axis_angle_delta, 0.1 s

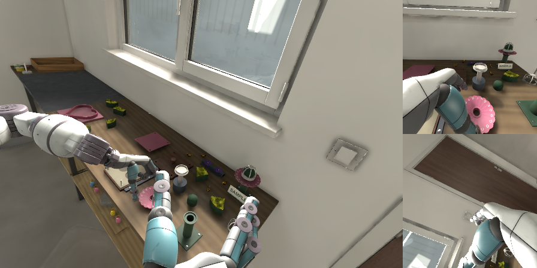R 712 -109 428, 61 79 8, 79 -60 -12, 119, tips 21 -14 152, 30 130 154, 6 130 155. L 721 264 63, 29 -45 -85, -84 -55 0, 82, tips 22 13 152, 22 -125 154, 8 -55 93. Base. Camera 584 -266 658, 46 72 -52, 88 -45 15

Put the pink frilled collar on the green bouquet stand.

right position: 0.0 0.0 0.0
left position: 0.7 -1.3 -2.4; rotation: -0.10 -0.08 -0.99 1.3; gripper: 8.2; thumb: 0.0 0.0 0.0; index: 0.0 -0.3 -0.1; middle: 0.0 0.0 0.0
base: 0.0 0.0 0.0
